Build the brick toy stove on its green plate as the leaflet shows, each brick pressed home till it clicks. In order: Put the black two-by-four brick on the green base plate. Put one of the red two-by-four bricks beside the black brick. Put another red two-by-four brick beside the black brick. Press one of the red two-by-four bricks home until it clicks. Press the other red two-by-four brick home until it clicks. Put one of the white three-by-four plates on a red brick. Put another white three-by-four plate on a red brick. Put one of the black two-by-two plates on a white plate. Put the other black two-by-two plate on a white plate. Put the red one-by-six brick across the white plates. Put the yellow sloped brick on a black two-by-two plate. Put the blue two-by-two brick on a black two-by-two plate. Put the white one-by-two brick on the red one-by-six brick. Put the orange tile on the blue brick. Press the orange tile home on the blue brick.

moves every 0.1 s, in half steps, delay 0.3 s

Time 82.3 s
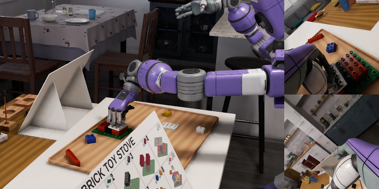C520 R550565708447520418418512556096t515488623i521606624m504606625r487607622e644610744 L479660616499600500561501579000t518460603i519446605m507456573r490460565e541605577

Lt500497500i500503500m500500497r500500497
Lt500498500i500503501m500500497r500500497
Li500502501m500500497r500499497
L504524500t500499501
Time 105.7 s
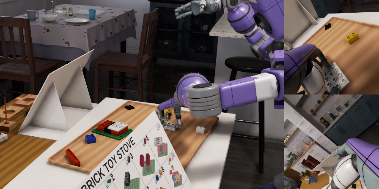C520 R549565708447520418418512556096t515488623i521606624m504606625r487607622e644610744 L529666634500600500580500440033t516486609i515420611m506456566r490459558e547606543

L500482500m500499499r500499499
L500492500
hold
hold
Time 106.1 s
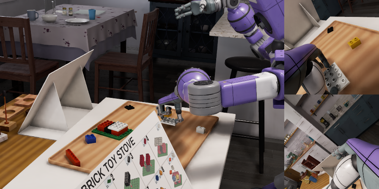C520 R550565708447520418418512556096t515488623i521606624m504606625r487607622e644610744 L529660634500600501580501440033t515486609i515420611m506456564r490458556e547603543

L492492498500494500500
L484484497500488500500
L474482497500482500500
L464484494500476500500
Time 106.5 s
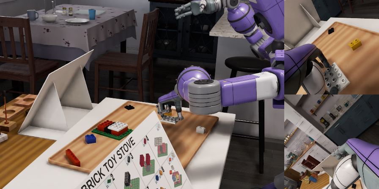C520 R550565708447520418418512556096t515488623i521606624m504606625r487607622e644610744 L529659634500600501580501440033t515486610i515420611m506455563r490457556e547603542

L456486492500470500500e493484518
L453488489498466500500e493488518
L451490489498464500500e493498520
L451492489500464500500e493496520
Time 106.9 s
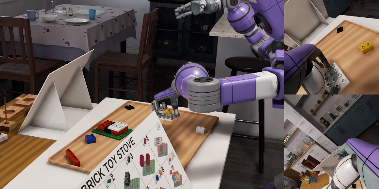C520 R550565708447520418418512556096t515488623i521606624m504606625r487607622e644610744 L524656632500600501587500451033t515486610i515420611m506455563r490457556e546602544

L451494489500464500500
L451492489498464502500
L451494489498464502500
L448496491500464502500
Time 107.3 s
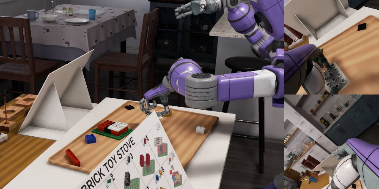C520 R550565708447521418418512556096t515488623i521606624m504606625r487607622e644610743 L513653630500600500597500476033t515486610i515420611m506455563r490457556e545600548

L451498489500464500500
L451498489500464500500
L450498491498464500500e492494538
L448498491498464502500
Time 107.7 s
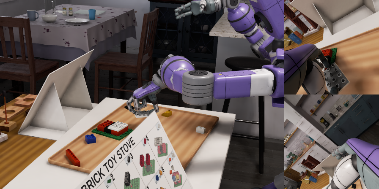C520 R550565708447521418418512556096t515488623i521606624m504606625r487607622e644610743 L502652628500600500600500504033t515486610i515420611m506455563r490457556e543600554

L449498489500464502500
L449500489500464500500
L449504489498462500500
L450504491498464502500
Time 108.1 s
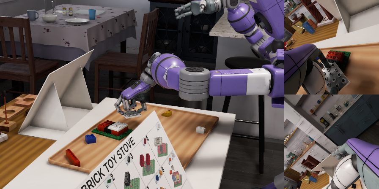C520 R549565708447521418418512556096t515488623i521606624m504606625r487607622e644610744 L490652626501600499595500531033t515486610i515420611m506455563r490457556e541599563

L450506491500466502500
L451510489500466502500
L460518492500470500500
L470522494500478500500
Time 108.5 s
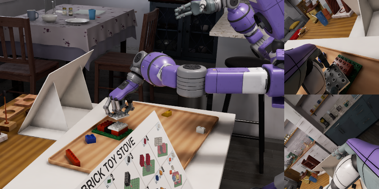C520 R549565708447521418418512556096t515488623i521606624m504606625r487607622e644610744 L479652623501600499583500556033t515486610i515420611m506455563r490457556e540600574

L484520497
L494516498500498502500t501489497
L498510498
hold
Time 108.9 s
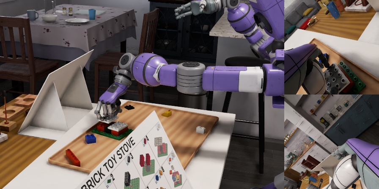C520 R549565708447521418418512556096t515488623i521606624m504606625r487607622e644610744 L470656622502600500568499573033t515486610i515420611m506455563r490457556e542602588

hold
L502500500
L502502498
L502506498
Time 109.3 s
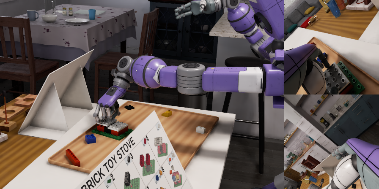C520 R550565708447521418418512556096t515488623i521606624m504606625r487607622e644610744 L469658621501600500567499574033t516486609i515420611m506455563r490457556e542604589

L500506498
L500504500
L500504500
L500504500
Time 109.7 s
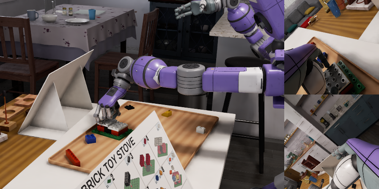C520 R550565708447520418418512556096t515488623i521606624m504606625r487607622e644610744 L470658621501600500567499574033t516486609i515420611m506455563r490457556e542604588

hold
hold
L500510500
L502514500
L504522498
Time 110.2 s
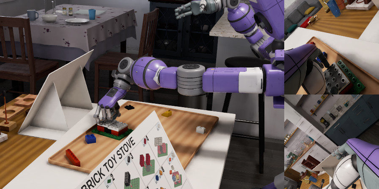C520 R550565708447520418418512556096t515488623i521606624m504606625r487607622e644610744 L470659621501600500567500574033t516486609i515420611m506455563r490457556e542604588

L504528498
L504532498498500500500
L502534498
L500534498505500490500t500490500
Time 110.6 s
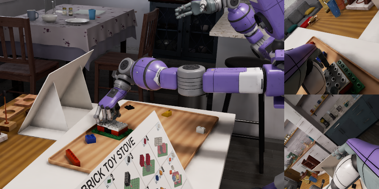C520 R550565708447520418418512556096t515488623i521606624m504606625r487607622e644610744 L470660621500600500567500574034t516485608i515419610m506455563r490457556e542605588

L498534498513500485500
L502532498511500487500
L506530496
L506530498494502504500e498506492
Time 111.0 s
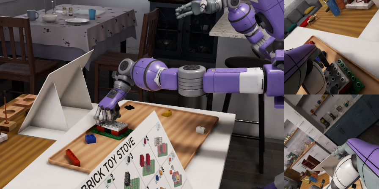C520 R550565708447520418418512556096t515488623i521606624m504606625r487607622e644610744 L470660621502600502567497574034t516486608i515419609m506455563r490457556e542605588

L506530500485502509500
L504528500492500504500
L502530498500500496500
Lt500490499i502514496
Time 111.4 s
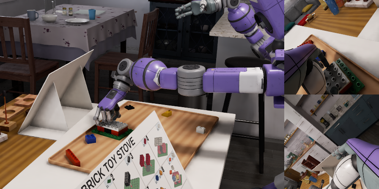C520 R550565708447520418418512556096t515488623i521606624m504606625r487607622e644610744 L470661621501600502568498574034t516486608i515419609m506455563r490457556e542605587

L502528498502500496500
hold
L502528498
Lt500492500i501510499
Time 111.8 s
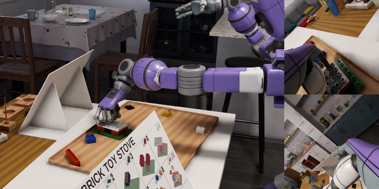C520 R550565708447520418418512556096t515488623i521606624m504606625r487607622e644610744 L470661621501600501568499574034t516485607i515419609m506455563r490457556e542605588

L502522498t500497500i500504500
L502514500498500498500t500501501i500500501
L502508500t500502502i500499503
L500500500t499502502i499498504
L500492500t499504505i499497505
L500486502t499506507i500495506
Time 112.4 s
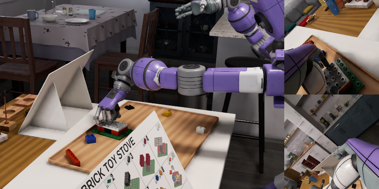C520 R550565708447520418418512556096t515488623i521606624m504606625r487607622e644610744 L470661621502600501567498574034t516485607i515418609m506455563r490457556e542604588

L500482500t499504506i500497504m500500501r500500501
L500484500t500501503i501500502m500501505r500501505
L500482500t500500501i500502500m500500506
L502478502i500502500m500500506r500501505
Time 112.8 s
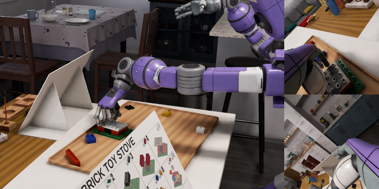C520 R550565708447520418418512556096t515488623i521606624m504606625r487607622e644610744 L470659621502600501567498574040t515489613i514414615m506455563r490457556e542604588

L500484500m500500506r500501505
L500494500i500501500m500501505r500501505
hold
hold
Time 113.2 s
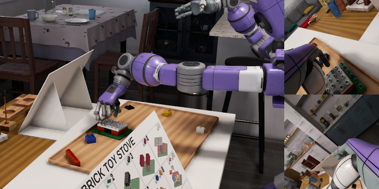C520 R550565708447520418418512556096t515488623i521606624m504606625r487607622e644610744 L470655621502600501567498574041t515491616i515414617m506456569r490458561e542601588

L502494506500506500500t500497496i500503496m500500501
L503488512500512500500t501492491i501509491
L505488520500518500500t502488492i502512492
L508492529500524500500t502489495i502511496
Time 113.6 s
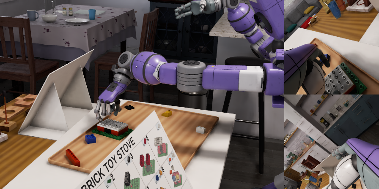C520 R550565708447520418418512556096t515488623i521606624m504606625r487607622e644610744 L470654621502600501567498574040t515491616i515415617m506457574r490459565e542601588

L510496537500530500500t501491498i501506499
L512498541500534500500t501493499i501505499
L512500543500536500500t499502500i500502499
L512502543502538500500t500502499i501504498m500500498r500500499e496496492
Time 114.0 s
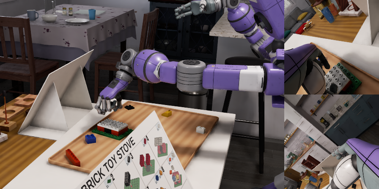C520 R550565708447520418418512556096t515488623i521606624m504606625r487607622e644610744 L472651626502600500577498564023t517479607i517428608m506456574r490459566e541600586

L512504543502536500500t500502500i500502500m499500500r500500501e501496488
L512504541502536502500t501497500i500502501m500500501e498500492
L512504543500536500500t501496500m500500501
L512506543500536500500t500498500i500502500r500501500
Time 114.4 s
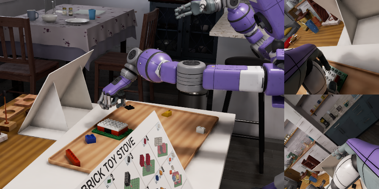C520 R550565708447520418418512556096t515488623i521606624m504606625r487607622e644610744 L474651635502600500591498541017t517477606i517432607m506456574r490459565e541600584

L512506543502536500500t500495499i501506498m500500497r500500497
L512506541502536500500t499500500i500501500m500499500r500500499
L512506541502536500500t500499500i500498500m500500501r500500501
L512508543500536500500
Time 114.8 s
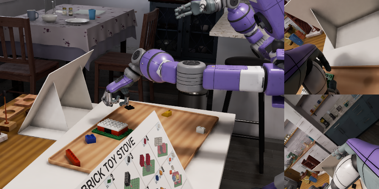C520 R550565708447520418418512556096t515488623i521606624m504606625r487607622e644610744 L477652644501600499599499515013t517473606i517434608m506457574r490460566e541600584

L512508543500536500500r500500501
L512508543502536500500
L512510541502536500500e501502510
L512510541502536500500
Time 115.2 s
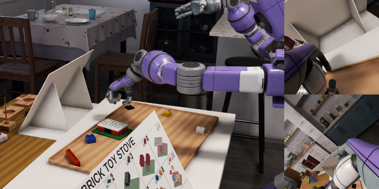C520 R550565708447521418418512556096t515488623i521606624m504606625r487607622e644610744 L479654654501600499599499487011t517472606i518434607m506457574r490460566e541602585

L512510543502536500500
L514512543502536500500
L514512543502536500500
L512514543500538500500
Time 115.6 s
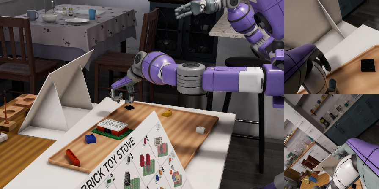C520 R550565708447521418418512556096t515488623i521606624m504606625r487607622e644610744 L482655663501600499592499460011t517472606i518434607m506457574r490460566e542603587

L512516543500538500500
L512518543502536502500
L510522537502530502500
L509526527500524500500
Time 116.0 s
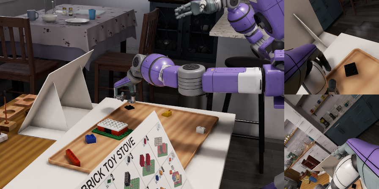C520 R550565708447521418418512556096t515488623i521606624m504606625r487607622e644610744 L485658672501600500577499436011t517472606i518434607m506457574r490460566e544606593

L505522514500514500500
L502518506
hold
L500502500
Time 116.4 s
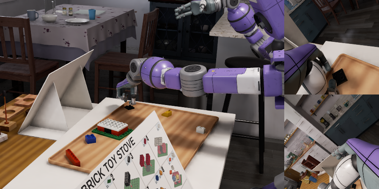C520 R550565708447521418418512556096t515488623i521606624m504606625r487607622e644610744 L487663680500600500561500420011t517472606i518434607m506457574r490460566e547609602

hold
hold
L502504500
L502508500
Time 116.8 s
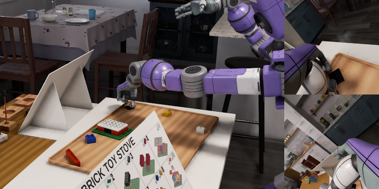C520 R550565708447521418418512556096t515488623i521606624m504606625r487607622e644610744 L487665681500600500559500419011t517472606i518434607m506457574r490460566e548611603

L502510500
L502510500500500498500
L500508500
Li500500501
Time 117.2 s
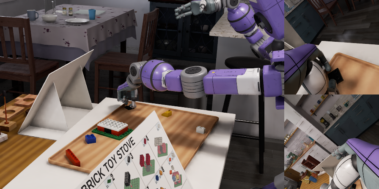C520 R550565708447520418418512556096t515488623i521606624m504606625r487607622e644610744 L488666681500600500559500419011t517472606i518434607m506457574r490460566e548611603

hold
hold
Lt500495500i500504500
L502504500
